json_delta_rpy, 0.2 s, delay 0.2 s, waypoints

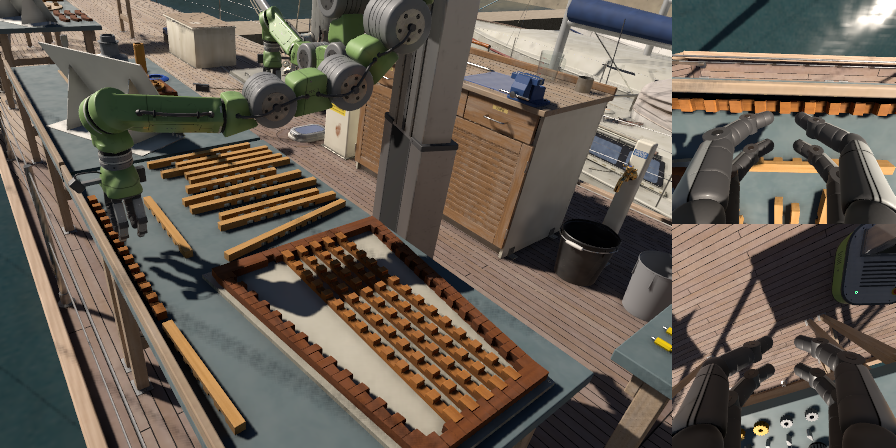R 214 -607 85, 0 0 -100, 0 100 0, 23, tips 18 -19 146, 18 19 146, -18 19 146, -18 -19 146. L 667 283 63, 0 0 -100, 35 -94 0, 23, tips 18 19 146, 18 -19 147, -18 -19 147, -18 19 147. Base. Camera 523 1214 633, -27 -81 -52, -96 28 7

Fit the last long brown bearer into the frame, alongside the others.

{"right": {"position": {"x": 0.1, "y": 0.1, "z": 0.0}, "rotation": {"roll": 0.1, "pitch": 0.1, "yaw": 0.0}, "thumb": {"thumb_x": 0.0, "thumb_y": -0.5, "thumb_z": 0.6}, "index": {"index_x": 0.0, "index_y": -0.5, "index_z": -0.2}, "middle": {"middle_x": 0.0, "middle_y": -0.5, "middle_z": -0.2}, "ring": {"ring_x": 0.0, "ring_y": 0.5, "ring_z": -0.2}}, "left": {"position": {"x": 1.3, "y": -0.4, "z": -33.2}, "rotation": {"roll": -0.4, "pitch": 0.3, "yaw": 0.5}, "grip": 0.06, "thumb": {"thumb_x": 0.0, "thumb_y": -4.7, "thumb_z": -0.8}, "index": {"index_x": 0.0, "index_y": 7.7, "index_z": -2.5}, "middle": {"middle_x": 0.0, "middle_y": 7.7, "middle_z": -2.5}, "ring": {"ring_x": 0.0, "ring_y": -7.7, "ring_z": -2.5}}, "base": {"forward": 0.1, "left": 0.1, "turn_left": 0.0}}
